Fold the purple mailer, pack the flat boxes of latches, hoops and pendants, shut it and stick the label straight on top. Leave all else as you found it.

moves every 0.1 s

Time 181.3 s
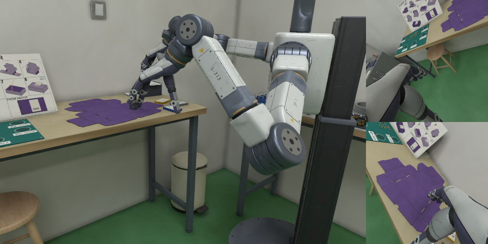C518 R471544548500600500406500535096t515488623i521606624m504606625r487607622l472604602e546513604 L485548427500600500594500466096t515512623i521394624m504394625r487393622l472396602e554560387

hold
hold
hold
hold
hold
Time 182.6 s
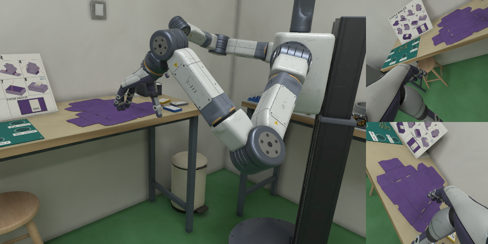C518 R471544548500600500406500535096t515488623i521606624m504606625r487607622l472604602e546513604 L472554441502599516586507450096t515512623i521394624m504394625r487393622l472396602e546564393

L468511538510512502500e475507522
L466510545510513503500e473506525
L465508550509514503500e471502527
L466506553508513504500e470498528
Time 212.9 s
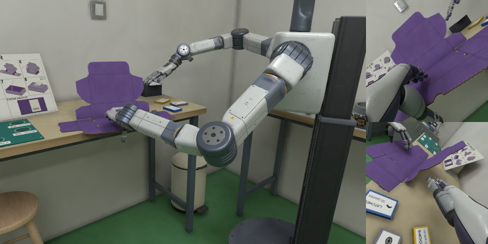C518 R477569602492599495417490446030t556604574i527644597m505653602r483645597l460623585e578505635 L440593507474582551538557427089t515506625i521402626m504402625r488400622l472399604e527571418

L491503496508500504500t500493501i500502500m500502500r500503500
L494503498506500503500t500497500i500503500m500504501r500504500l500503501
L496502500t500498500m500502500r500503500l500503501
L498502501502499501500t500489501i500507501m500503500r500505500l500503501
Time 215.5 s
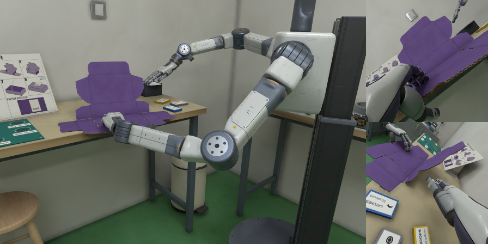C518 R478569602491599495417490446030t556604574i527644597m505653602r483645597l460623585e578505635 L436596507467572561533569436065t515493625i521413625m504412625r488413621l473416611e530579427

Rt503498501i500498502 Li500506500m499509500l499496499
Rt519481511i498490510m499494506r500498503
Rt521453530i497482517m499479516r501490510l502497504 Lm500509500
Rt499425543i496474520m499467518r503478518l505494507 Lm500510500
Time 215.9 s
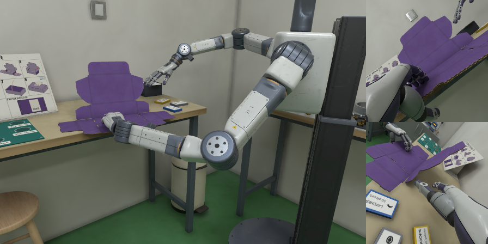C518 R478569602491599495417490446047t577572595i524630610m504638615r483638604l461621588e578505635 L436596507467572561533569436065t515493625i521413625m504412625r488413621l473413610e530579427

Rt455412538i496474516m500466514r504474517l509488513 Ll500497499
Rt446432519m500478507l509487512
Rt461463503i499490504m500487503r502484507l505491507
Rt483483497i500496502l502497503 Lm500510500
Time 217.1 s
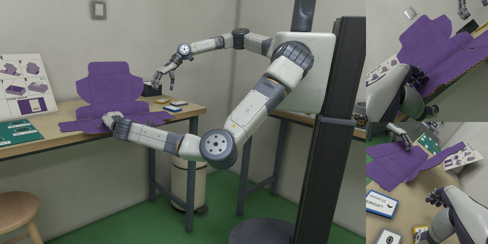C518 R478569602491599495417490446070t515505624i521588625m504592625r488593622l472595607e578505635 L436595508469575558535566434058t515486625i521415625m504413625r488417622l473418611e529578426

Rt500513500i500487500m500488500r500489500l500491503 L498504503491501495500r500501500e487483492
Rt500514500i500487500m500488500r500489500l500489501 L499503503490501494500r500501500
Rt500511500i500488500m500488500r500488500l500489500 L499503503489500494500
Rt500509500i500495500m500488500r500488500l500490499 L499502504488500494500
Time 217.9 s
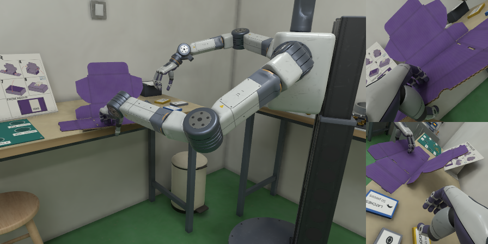C518 R478569602492599495417490446032t515523624i521569625m504570625r488571622l472573609e578505635 L435592509483593533543537418060t515488624i521414625m504411625r488419622l473417609e517563423

Rt500503500i500498500m500499500 L498499505483500492500t500492499i500508500r500501500
Rt501509498i500494499m500497499 L498498505483500491500t500491499i500509500r500501500
Rt499497501i500502501m500500501 L497498504482500491500t500491500i500509500m500507500r500502500l500501500
L497498505482500491500t500491499i500510500m500508500l500502500
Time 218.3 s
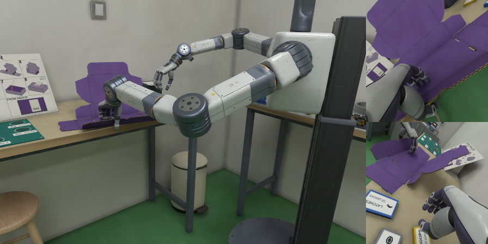C518 R478569602492599495417490446025t515528624i521567625m504569625r488570622l472572609e578505635 L434589510494599512546514412049t516481624i521418625m504416625r488420622l472420609e509555430

L497498505483500492500t500490499i500510499m500507500r500502500l500503500
L498497504483500492500t500489498i500511499m500507500r500502500l500503500
Rt500499500 L498497504482500491500t501489499i500512499m500506500r500502500l500503500
L497497505482500491500t501489498i500510499m500507499r500502500l500504500
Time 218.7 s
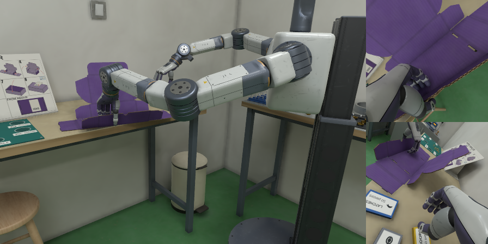C518 R478569602492600495417490446030t515525624i521569626m504569626r488570622l472572609e578505635 L434587511506599489546488412029t516471623i521430624m504424624r488423622l472424609e503547441

L497497506484500492500t500489498i500508499m500507500r500502500l500505500
L498496505487500494500t500489497i500508499m500506500r500503500l500506500
L499497504489500495500t500490497i499510498m500505499l500505500
L499498503490500496500t501490498i499512498m500506499r500503499l500504500
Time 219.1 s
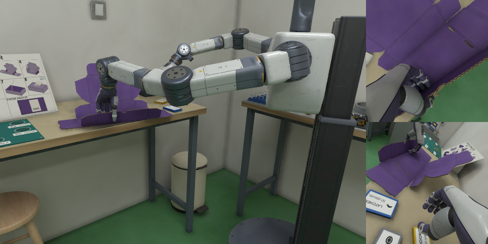C518 R478569602492600495417490446030t515524624i521569626m504569626r488570622l472572609e578505635 L433586513514596474544470415018t516464621i521432625m504430624r488425622l472430609e499539455

L499499502492500497500t501491498i500513497m500507499r500503499l500503500
Lt501490497i500514496l500503500
Lt501489497i500514496m500506499r500502500l500503500
L500501499t501489496i499514496m500506498l500503500
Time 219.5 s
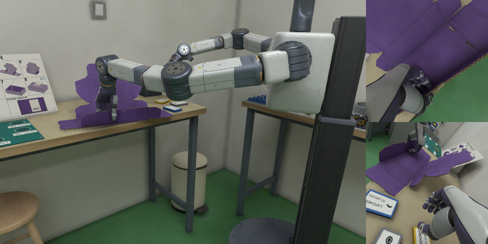C518 R478569602492599495417490446030t515524624i521569626m504569626r488570622l472572609e578505635 L433585513517593468543464417006t517458620i521438624m504436624r488429621l472435609e499536460

Lt501490497i499514496m500506499r500502500
Lt501490497i499514496m500505499r500502500l500502500
Lt501489496m500505499l500502500
Lt501488495i500514495m500505498r500502500l500503500
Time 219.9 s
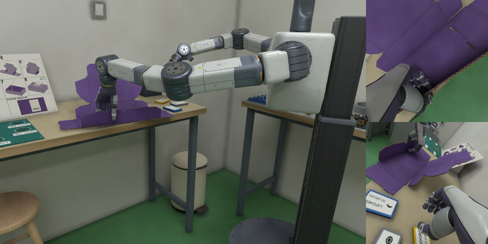C518 R478569602492599495417490446030t515524624i521569626m504569626r488570622l472572609e578505635 L433585513516593468543464417003t516458620i520440624m504438624r488431621l472437609e499536460

L500504500t501487495i500514495m500506498
L500510500r500502500l501502500
L500514500i499514495
L501517499t501486494r500502500l500501500
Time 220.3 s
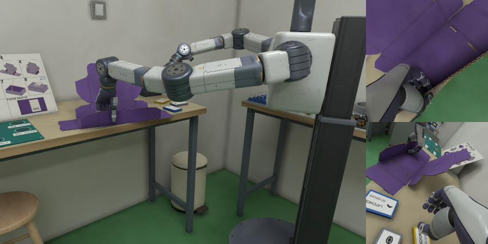C518 R478569602491599495417490446030t515524624i521569626m504569626r488570622l472572609e578505635 L432587514516594469543465417001t516459621i521444623m504442622r488433621l473440609e499537461

L501517498t502484493i499510496m501502500
L501515496
hold
Lt502482492i500507498m500501500r500501500
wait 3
R497501499
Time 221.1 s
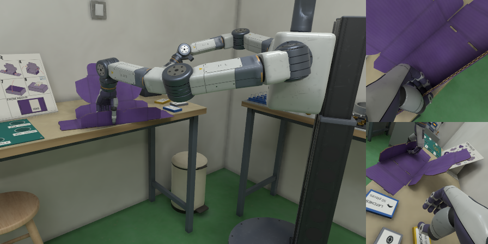C518 R478569602491599495417490446030t515524624i521569626m504569626r488570622l472572609e578505635 L432588514515594469544466417000t516459621i521445622m505443623r488435621l472441609e499538461

hold
hold
hold
R498500499499500500500
R496498495498500502500
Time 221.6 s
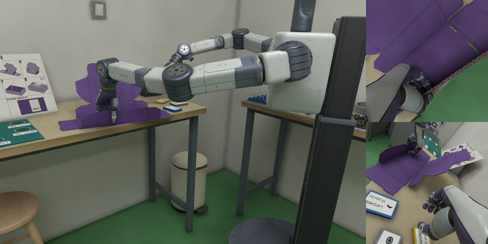C518 R478569602491599494417490446030t515524624i521569626m504569626r488570622l472572609e578505635 L432588514515594469544466417000t516459621i521445622m505443623r488435621l472441609e499538461

R492495489495500505500e500500500
R487491482492500508500e500502500
R483485477489501510500e499504500
R481481474486503512500e499504500
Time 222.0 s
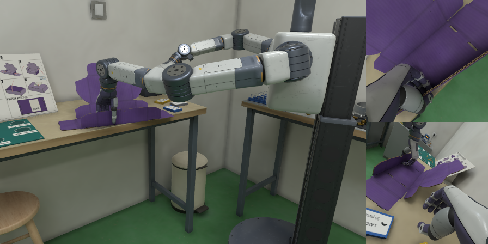C518 R473564594480596483418474448030t515524624i521569626m504569626r488570622l472572609e578506635 L432588514515594469544465417000t516459621i521445622m505443623r488435621l472441609e499538461

R479476473484506514500e498505500
R477473475483509515500e500508501 Lr500501500
R476470479482512515500e499511501
R477471487481516514500e500510501
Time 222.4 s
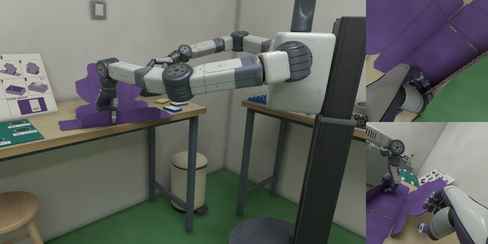C518 R465553583460585466421449465030t515524624i521569626m504569626r488570622l472572609e577509635 L432588514515594469544465417000t516459621i521445622m505443623r488436621l472441609e499538461

R479475495482519511500
R482484504484522506500e500510501
R487493510485524501500e500511501
R493505514487525495500e500512501
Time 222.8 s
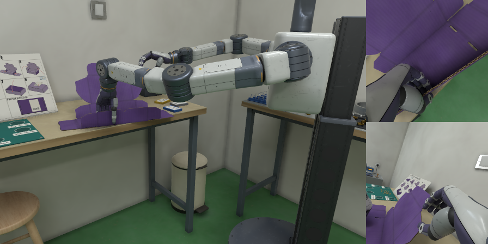C518 R456542583437568462424435509030t515524624i521569626m504569626r488570622l472572609e576513635 L432588514515594469544465417000t516459621i521445622m505443623r488436621l472441609e499538461

R499516516489525490500e500512501
R506525514491524485500e499511500
R514533511494521481500e498509499
R521537506496517478500e500507500
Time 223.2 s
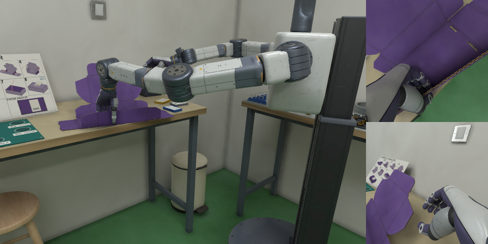C518 R458550589439575473423452541030t515524624i521569626m504569626r488570622l472572609e576518635 L433588514515594469544465417000t515459621i521445622m505443623r488436621l472441609e499538461

R526536502497513477500e499507500 L501513496
R529535498498509477500e499506500
R529530495499506478500e498504499
R528525494499504480500e500505500
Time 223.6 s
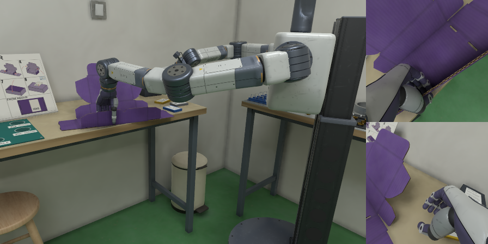C518 R471566590463590479420480557030t515524624i521569626m504569626r488570622l472572609e576521635 L433588514515594469544465417000t515459621i521445622m505443623r488436620l472441609e499538461

R523519494499502483500e500504500
R518514495500501487500e500502500
R510509497500501492500e498500499
R503504499e500502500
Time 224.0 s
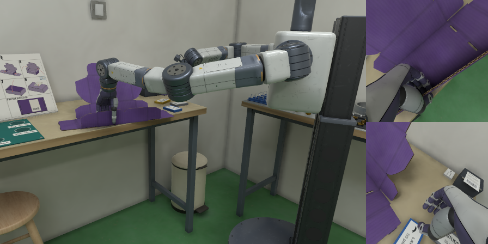C518 R483574588483596479420499560030t515524624i521569626m504569626r488570622l472572609e576522635 L433588514515594469544465417000t515459621i521445622m504443623r488436620l472441609e499538461

Re500502500
R498501500
hold
hold
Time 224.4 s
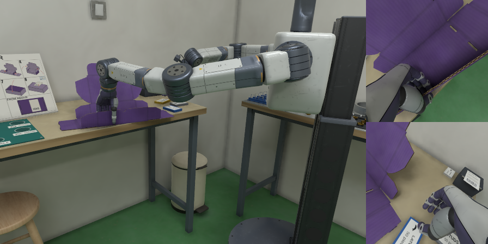C518 R483574588484596479420500560030t515524624i521569626m504569626r488570622l472572609e576522635 L433588514515594469544465417000t515459621i521445622m504443623r488437620l472441609e499538461

R484506493
R465514484500499499500
R455520477
R454523476e461509467
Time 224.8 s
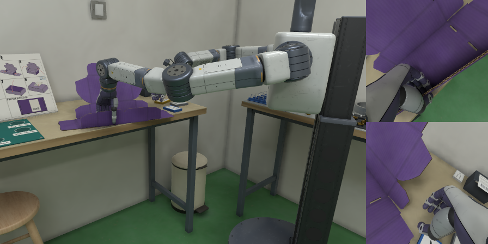C518 R472578582485597479419501559030t515524624i521569626m504569626r488570622l472572609e565525627 L433588514516594469544465417000t515459621i521445622m505443622r488437620l472441609e499538461

R461521476
R470517476
R487508476503500502500
R506497476505500504500
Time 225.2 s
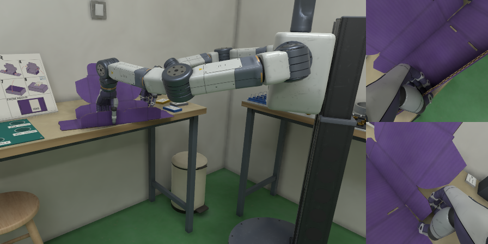C518 R461584570484597481419498559030t515524624i521569626m504569626r488570622l472572609e554529615 L433588514516594469544465417000t515459621i521445622m505443622r488437620l472441609e499538461

R511490473508501506500
R505490469511501507500e487493484
R494492467513501508500e481493475
R484495469513502508500i500499499e477496466
